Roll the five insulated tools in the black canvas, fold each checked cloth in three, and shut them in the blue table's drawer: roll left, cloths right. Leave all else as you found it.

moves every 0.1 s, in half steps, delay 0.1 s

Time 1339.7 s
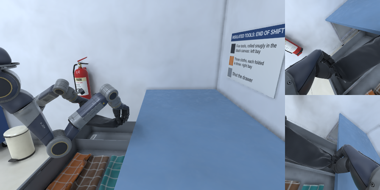C518 R462603450496600501531500595000t514539625i522550626m505549625r487547622l472549610e407595387 L408599467511599497469500405000t519456622i522442626m505453626r488453621l473451610e329585466

R502516516500488497500 L496516501500488500500
R501516514500490497500 L496518501501490502500
R501516514499490498500 L497518500501490502500
R501516512499490498500 L497518500500490500500
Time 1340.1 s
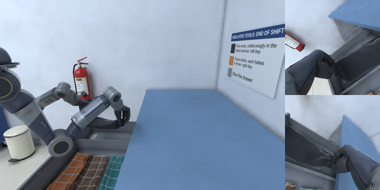C518 R463607453498600501523500597000t514539625i522550626m505549625r487547622l472549610e408594387 L408603467510599498477500403000t519456622i522442626m505453626r488453621l473451610e329586464

R501518512500492497500 L497518500500492503500
R501520512502494499500 L497520500500492503500
R501520512500494500500 L500518500501494502500
R503520510499494498500 L500520500500494503500
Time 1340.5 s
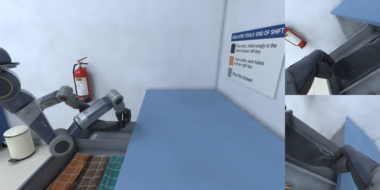C518 R464612456499600500516500599000t514539625i522550626m505549625r487547622l472549610e408594388 L408608467509600498484500401000t519456622i522442626m505453626r488453621l473451610e329586462

R502520509500494497500 L498522501501494504500
R499520508502494499500 L498522501501494504500
R499520506502494499500 L497522500
R498520504 L497522500501496502500
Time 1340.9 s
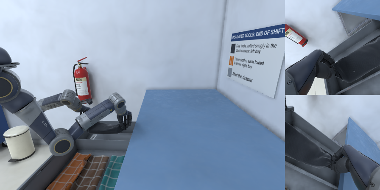C518 R464617459500600500512500599000t514539625i522550626m505549625r487547622l472549610e408594388 L409614468506600499488500401000t519456622i522442626m505453626r488453621l473451610e330587461

R498522501499498498500 L498522501501496502500
R498522501 L498522501500498503500
R498522501 L497522500500500503500
R497522500 L497522500500500503500
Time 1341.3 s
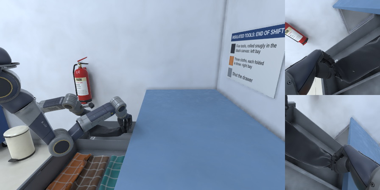C518 R465623459500600500510500600000t514539625i522550626m505549625r487547622l472549610e408594388 L409619468504600500490500400000t519456622i522442626m505453626r488453621l473451610e330587460

R497520500 L497520500e501498504
R497516500 L498516501501500502500
R497510500 L498510501
R497504500 L497504500
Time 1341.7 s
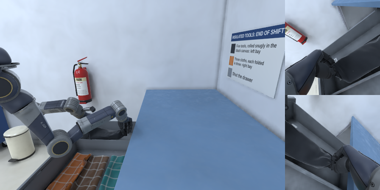C518 R465628460500600500510500600000t514539625i522550626m505549625r487547622l472549610e407595387 L409624468502600500490500400000t519456622i522442626m505453626r488453621l473451610e330587460

R497500500 L497500500
L497498500
hold
hold
